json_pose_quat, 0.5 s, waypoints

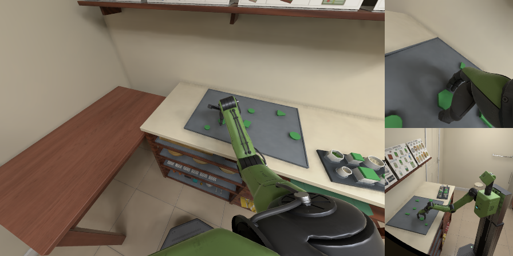R 611 -380 33, 0 0 -100, 76 -65 0, 59, tips 15 10 125, 23 85 126, 6 83 125, -10 40 66. Base. Head -18 48. Camera 125 -25 592, 64 -21 -74, -31 -95 0
{"arm": {"position": [0.611, -0.380, 0.033], "rotation": [0.001, -0.908, -0.420, 0.000], "gripper": 0.059, "thumb": [0.015, 0.010, 0.125], "index": [0.023, 0.085, 0.126], "middle": [0.006, 0.083, 0.125], "ring": [-0.010, 0.040, 0.066]}, "base": [0.000, 0.000, 0.000], "head": [-0.314, 0.839]}

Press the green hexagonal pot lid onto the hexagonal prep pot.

{"arm": {"position": [0.611, -0.380, 0.027], "rotation": [0.000, -0.908, -0.419, 0.001], "gripper": 0.045, "thumb": [0.015, 0.017, 0.125], "index": [0.023, 0.078, 0.126], "middle": [0.006, 0.073, 0.125], "ring": [-0.010, 0.041, 0.066]}, "head": [-0.312, 0.840]}
